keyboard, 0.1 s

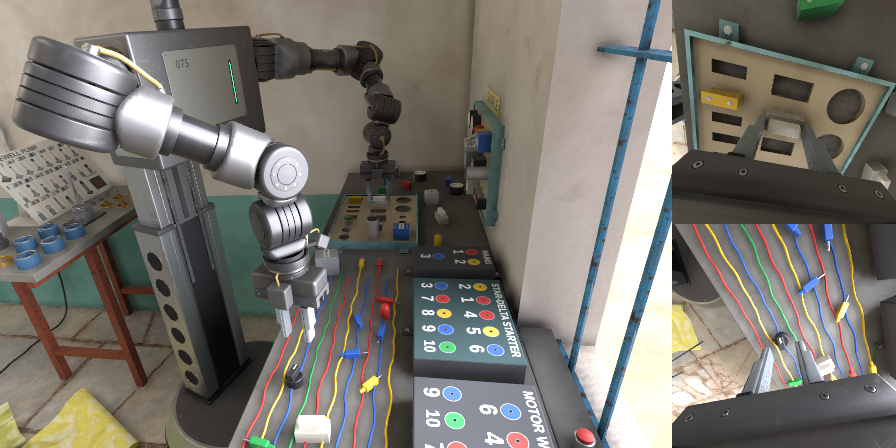R -101 450 536, 0 100 0, 93 0 -37, 32. L 101 508 1240, 0 100 0, 98 0 -18, 51. Base. Camera 555, -3 43 90, 100 8 0

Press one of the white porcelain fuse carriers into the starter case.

L> d2 r8 w4 q1
